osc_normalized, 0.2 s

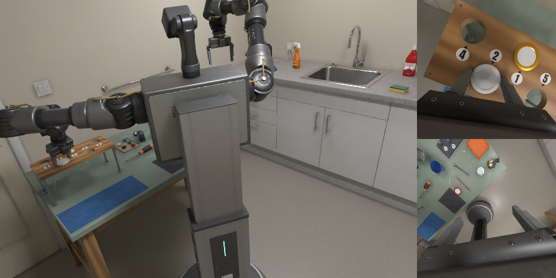R 563 -265 515, 0 0 -100, 0 -100 0, 110. L 437 625 190, 29 25 -92, 65 -76 0, 63. Base. Camera -913 179 870, 86 -19 -47, -27 -96 -10

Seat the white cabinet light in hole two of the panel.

[0.000, 0.000, 0.000, 0.000, 0.000, 0.000, -1.00, -0.001, 0.001, -0.004, 0.000, 0.000, 0.000, -0.37, 0.000, 0.000, 0.000]
